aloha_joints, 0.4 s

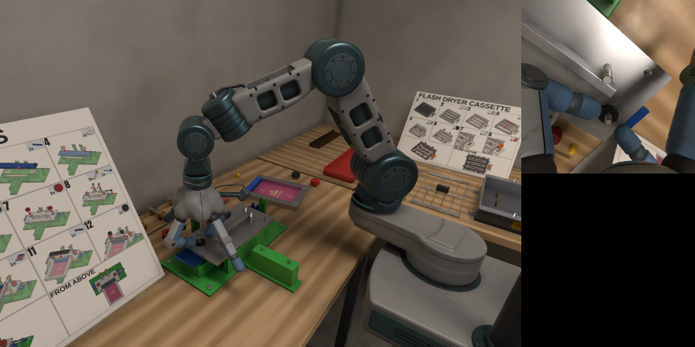R joints 8 -52 27 98 0 55 -39, 515 259 66, 0 0 -100, 11 99 0, 27, tips 0 -23 127, 124 0 139, 0 23 127, -124 0 139. Torso joints 585. Base. Camera 78 683 551, 50 -75 -44, -82 -57 5
[0.143, -0.911, 0.472, 1.716, -0.004, 0.954, -0.686, 0.17, 0.000, -0.023, 0.127, 0.124, 0.000, 0.139, 0.000, 0.023, 0.127, -0.124, 0.000, 0.139, 0.585, 0.000, 0.000, 0.000]

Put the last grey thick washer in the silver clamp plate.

[0.133, -0.834, 0.399, 1.618, 0.089, 1.148, -0.677, 0.13, 0.000, -0.021, 0.127, 0.124, 0.000, 0.139, 0.000, 0.020, 0.127, -0.124, 0.000, 0.139, 0.585, 0.000, 0.000, 0.000]
